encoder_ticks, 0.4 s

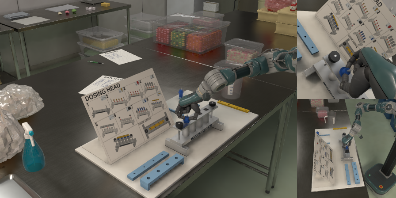R joints 24 67 -43 122 32 -65 57, 481 -260 137, 2 -2 -100, 100 -7 2, 5, tips 18 32 107, 18 59 109, 7 45 63, -10 43 55, -22 42 51. Torso joints 777. Base. Camera 343 966 861, 22 -87 -45, -97 -24 -1
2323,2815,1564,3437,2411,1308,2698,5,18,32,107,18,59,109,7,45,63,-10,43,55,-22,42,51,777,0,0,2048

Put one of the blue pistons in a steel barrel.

2317,2810,1561,3429,2401,1316,2699,0,17,37,105,20,49,103,7,45,63,-10,43,56,-22,42,51,777,0,0,2048
